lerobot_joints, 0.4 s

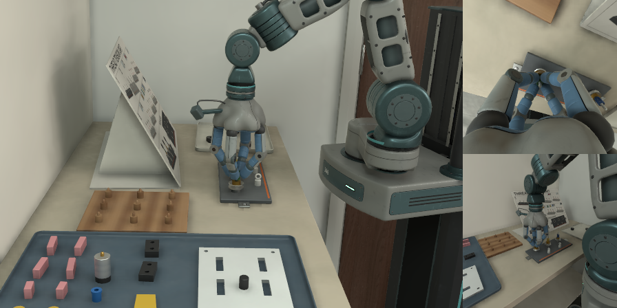R joints -68 89 9 120 0 51 108, 423 33 60, 0 0 -100, -64 -77 0, 11, tips 0 -15 158, 15 0 158, 0 15 158, -15 0 158. Torso joints 549. Base. Camera 873 1170 504, -34 -89 -32, -94 34 4
{"j1.pos": -67.6, "j2.pos": 89.4, "j3.pos": 9.3, "j4.pos": 119.5, "j5.pos": 0.2, "j6.pos": 51.3, "j7.pos": 107.8, "grip.pos": 7, "thumb_x.pos": 0.0, "thumb_y.pos": -14.5, "thumb_z.pos": 157.8, "index_x.pos": 15.0, "index_y.pos": 0.0, "index_z.pos": 157.7, "middle_x.pos": 0.0, "middle_y.pos": 15.5, "middle_z.pos": 157.5, "ring_x.pos": -15.3, "ring_y.pos": 0.0, "ring_z.pos": 157.6, "t1.pos": 548.7, "forward.pos": 0.0, "left.pos": 0.0, "turn_left.pos": 0.0}

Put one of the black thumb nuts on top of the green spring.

{"j1.pos": -67.4, "j2.pos": 89.1, "j3.pos": 8.0, "j4.pos": 118.9, "j5.pos": 0.2, "j6.pos": 53.1, "j7.pos": 107.8, "grip.pos": 24, "thumb_x.pos": 0.0, "thumb_y.pos": -28.4, "thumb_z.pos": 157.4, "index_x.pos": 29.0, "index_y.pos": 0.0, "index_z.pos": 157.5, "middle_x.pos": 0.0, "middle_y.pos": 28.2, "middle_z.pos": 157.2, "ring_x.pos": -28.9, "ring_y.pos": 0.0, "ring_z.pos": 157.4, "t1.pos": 548.8, "forward.pos": 0.1, "left.pos": 0.0, "turn_left.pos": 0.0}
